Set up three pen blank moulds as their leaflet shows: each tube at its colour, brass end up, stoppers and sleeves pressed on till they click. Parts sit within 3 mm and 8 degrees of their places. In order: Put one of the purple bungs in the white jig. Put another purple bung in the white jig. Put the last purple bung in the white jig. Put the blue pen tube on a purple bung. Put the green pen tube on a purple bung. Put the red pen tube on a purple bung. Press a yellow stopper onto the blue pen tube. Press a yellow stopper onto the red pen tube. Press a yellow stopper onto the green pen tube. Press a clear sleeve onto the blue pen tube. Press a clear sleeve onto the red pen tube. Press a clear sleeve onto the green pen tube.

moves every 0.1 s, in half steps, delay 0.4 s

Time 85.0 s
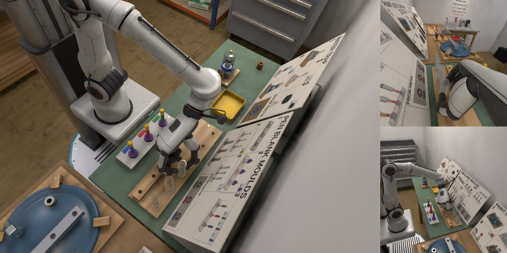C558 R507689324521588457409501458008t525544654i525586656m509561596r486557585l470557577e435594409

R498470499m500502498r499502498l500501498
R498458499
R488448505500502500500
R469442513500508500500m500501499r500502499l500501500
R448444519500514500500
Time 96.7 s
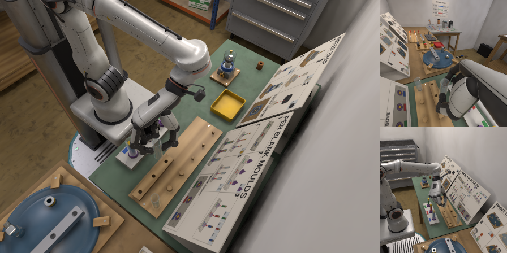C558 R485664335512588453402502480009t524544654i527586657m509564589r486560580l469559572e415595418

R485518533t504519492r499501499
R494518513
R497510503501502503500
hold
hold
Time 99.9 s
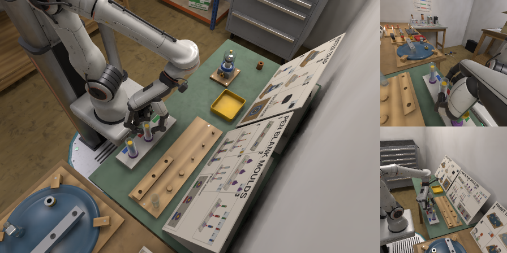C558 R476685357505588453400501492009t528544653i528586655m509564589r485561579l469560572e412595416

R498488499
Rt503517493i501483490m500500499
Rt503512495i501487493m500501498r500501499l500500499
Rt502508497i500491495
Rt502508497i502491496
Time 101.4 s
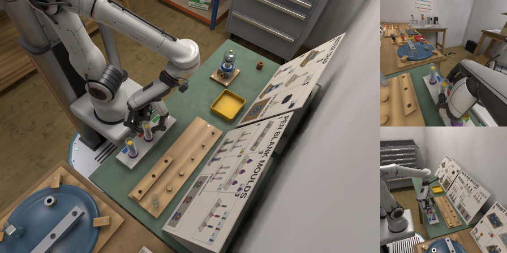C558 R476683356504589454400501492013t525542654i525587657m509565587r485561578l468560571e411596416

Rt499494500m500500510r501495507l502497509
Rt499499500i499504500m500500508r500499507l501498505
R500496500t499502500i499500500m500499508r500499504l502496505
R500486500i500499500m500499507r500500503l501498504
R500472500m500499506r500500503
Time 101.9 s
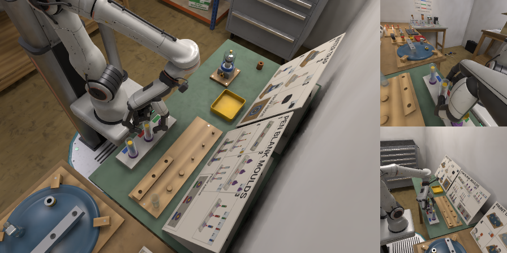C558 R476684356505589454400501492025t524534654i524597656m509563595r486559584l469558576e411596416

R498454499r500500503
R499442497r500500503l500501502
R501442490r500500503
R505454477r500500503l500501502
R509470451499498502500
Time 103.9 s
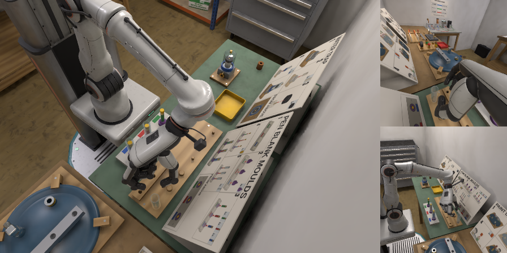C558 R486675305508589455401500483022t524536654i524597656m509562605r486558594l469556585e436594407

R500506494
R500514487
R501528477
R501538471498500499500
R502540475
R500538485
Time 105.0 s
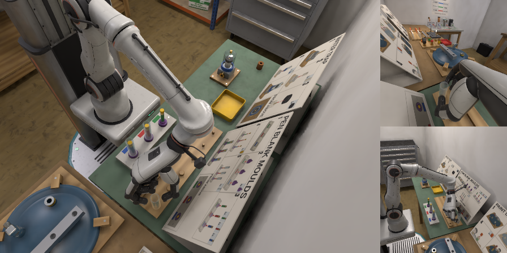C558 R487687297508588453401501483022t524536654i524597656m509562605r486558594l469556585e442595401

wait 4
R499498502
hold
hold
hold
Rt501505500i500495500
hold
Ri500495500
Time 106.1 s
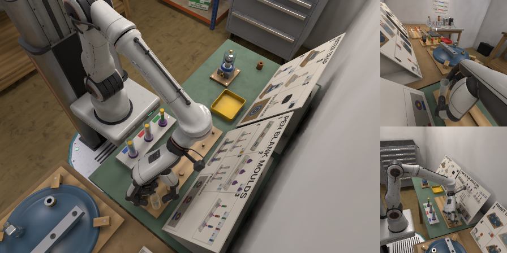C558 R487689298509588453401501483022t524536654i524597656m509562605r486558594l469556585e442595401

Rt500502500i500495500
Ri501495500
Rt500502500i501495500
Rt500503500i501495500
Rt500504500i500495500
Rt501505498i501494497m500500499r500500498l501500499
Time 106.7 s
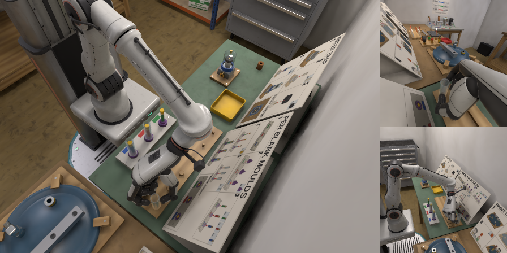C558 R487689298509588453401501483013t524542654i525590657m509562605r486558594l469556585e442595401

Rt501513495i502488493m500500495r500500496l501500496
Rt502519491i503482489r500500496
Rt502518492i503483491m500500495r500500496l501501496
R498498499t502519492i504481491m500500496r500500496l501501496
Rm500500496r500500496
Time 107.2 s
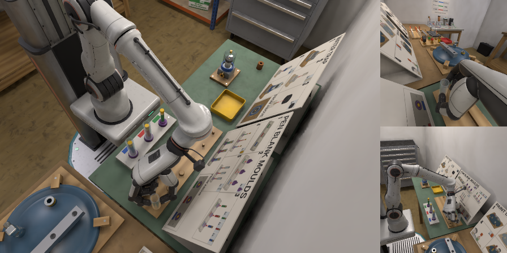C558 R487689298509588453401501483009t525544654i525586656m509562603r486558592l470556583e442595401

Rt502519492i503481490m500500496r500501496l500501497
Rm500500496r499501496l500501497
Rm500500496r499501496l500501497
R499492502m500500496r499501496l500501497
R499482502
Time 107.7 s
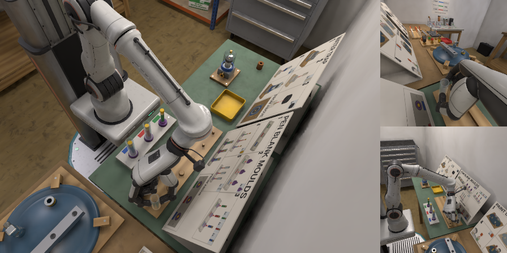C558 R487688297509588453401501483008t524544654i526586657m509562596r486558586l470557577e442595401

R499468502m500501497r500502498l500501498
R497456501
R497448516501498498500
R498446539m500501500r500502499
R500450567498498499500
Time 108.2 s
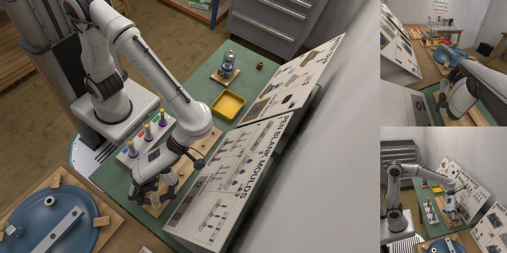C558 R487685298509588453401501483008t524544654i525586657m509562590r486559581l469559573e441595402

R499458588499496502500
R498466598500496500500
R499472601500496500500
R500474605502496501500
R501476603502494501500
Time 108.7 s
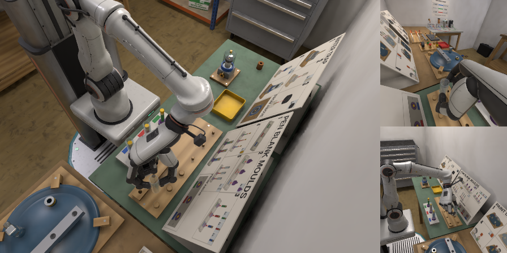C558 R487671311510588453402501481009t524544654i525586657m509564589r486561579l469559572e430594411

R499478601502494501500
R499478602502496501500
R501480603504496501500
R501484603504496501500
R502490599503496499500
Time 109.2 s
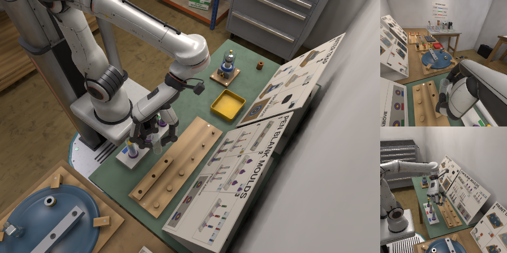C558 R487663340513587453403501475009t524544654i525586657m509564589r486562579l469559572e414595418

R501500590
R502512568504498501500
R501520536
R500520515
hold
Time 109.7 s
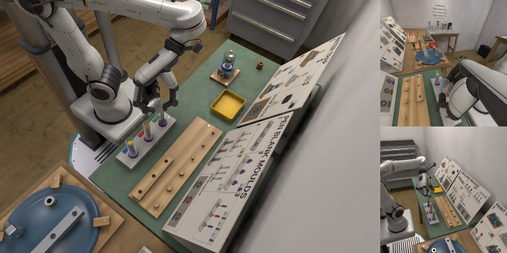C558 R487660367515587453404502472009t524544654i525586657m509564589r486562579l469559572e405597412

R500502500
hold
hold
hold
hold
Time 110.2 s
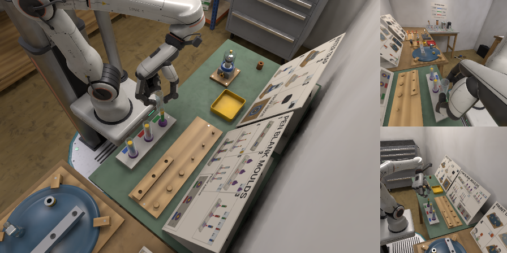C558 R487663373515588454404501471009t524544654i525586657m509564589r486562579l469559572e406597411

R499500497
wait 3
R504508499
R507518498
R504534499499500502500
R502548501499500504500
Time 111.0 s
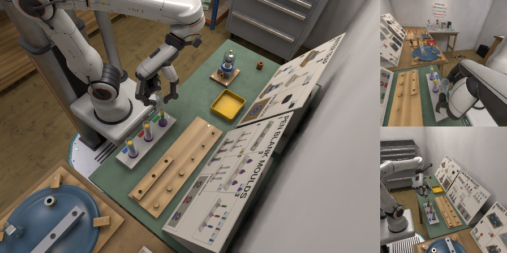C558 R487663373515588455404501471009t524544654i525586657m509564589r486562579l469559572e406597411

R500556500
R498554499
R498542499
R500528500
R498520499
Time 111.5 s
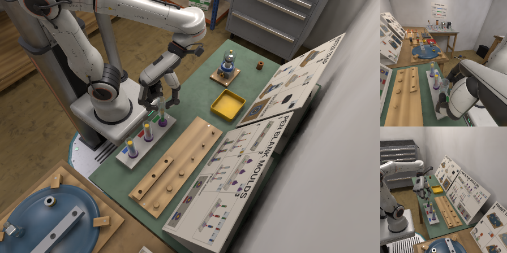C558 R488674372513588454404499472009t524544654i525586657m509564589r486562579l469559572e411596411

R499518497
R500518500
R500518500
R499520497
R499524497
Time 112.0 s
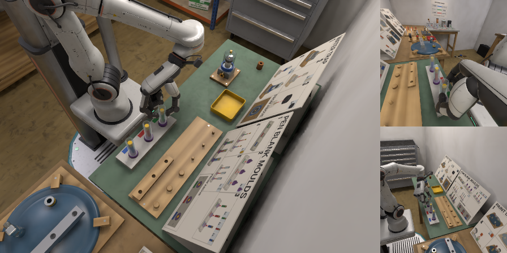C558 R488683373513588454404500472009t525544654i525586657m509564589r486562579l469559572e413595411

R499522497
hold
R499510497
R499500497
R499490497
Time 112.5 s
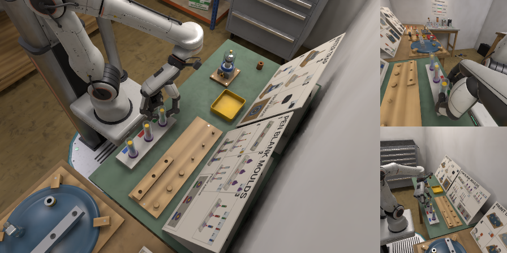C558 R488684373514588454404500471010t527544653i525586655m509564589r486562579l469559572e413595411

R499484497
R501488498
hold
hold
hold
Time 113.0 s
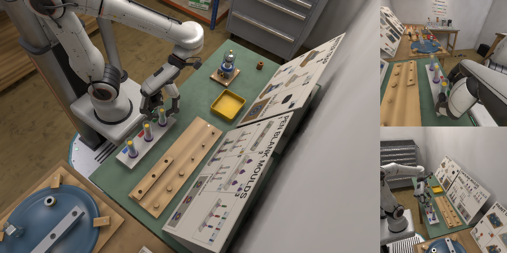C558 R488683373514588455404500471009t525544654i525586656m509564589r486562579l469559572e412595411

R498504499t501510496i502490495
R498510499t500500499i500499500
Rt500499500i500501500
R501500498t500498500i500502500
Rt500498500i500502499
Rt500497500i500502499
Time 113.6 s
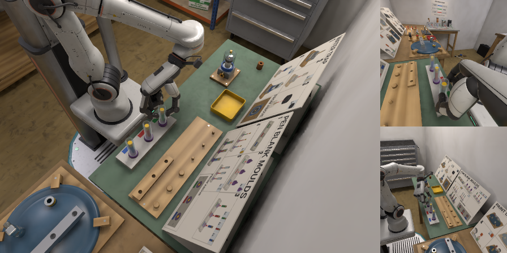C558 R488683373513588454404500471009t525544654i525586656m509564589r486562579l469559572e413595411

Rt499492500i499509499m500499506r500497504l501498504
Rt499494500i499509500m500499508r500498504l500498505
Rt499497501m500500508r500497509l501498508
Rm500500508r500499506l501498506
R498498499m500499507l500500504
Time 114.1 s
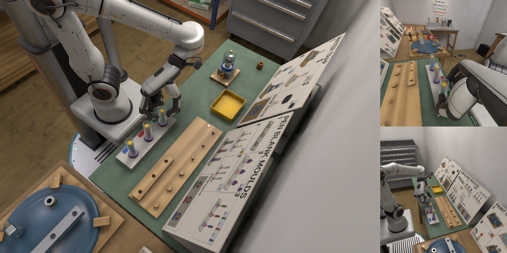C558 R488683372513588454404500471015t525540654i525589656m509564589r486561580l469559572e413595411

R498488499m500499506r500500503l500500502
R498474499l500500503
R500450500r500500503
R501430503m500500501r500500503
R507420511r500499502l501500501
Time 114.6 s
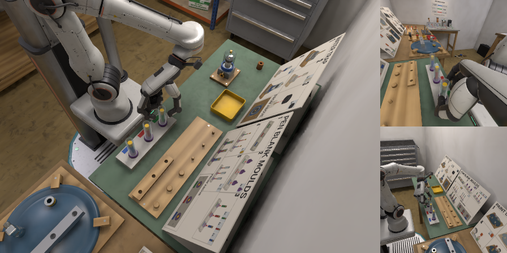C558 R488683372513588454404500471023t524536655i524598656m509562603r486558589l469556581e413595411

R515416519
R521424528
R524436531
R521458526498500499500
R514474515
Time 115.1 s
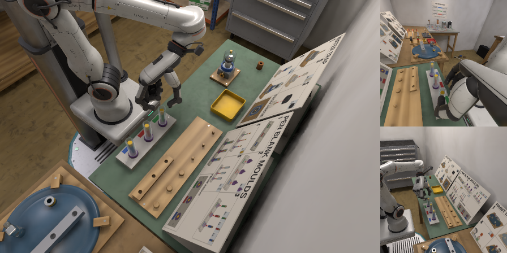C558 R489666374514588455404500471023t524536655i524598656m509562605r486557593l470556584e409596410

R506488506
hold
hold
hold
hold
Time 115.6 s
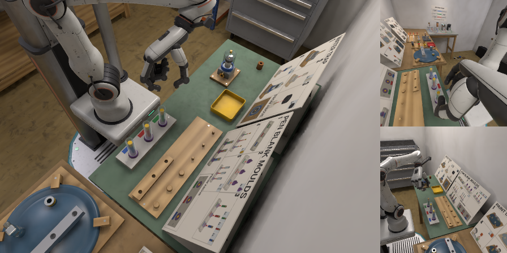C558 R494652381514588454404500471023t524536655i524598656m509562605r486557593l470556584e413595410

hold
hold
hold
hold
hold
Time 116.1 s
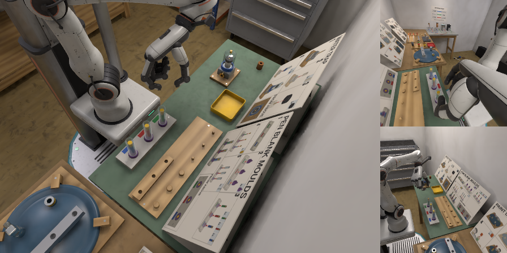C558 R494652381514588454404500471023t524536655i524598656m509562605r486557593l470556584e414595410

hold
hold
hold
hold
hold
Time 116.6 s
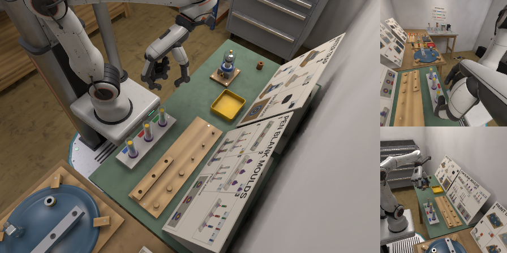C558 R494652381514588454404500471023t524536655i524598656m509562605r486557593l470556584e414595410

done
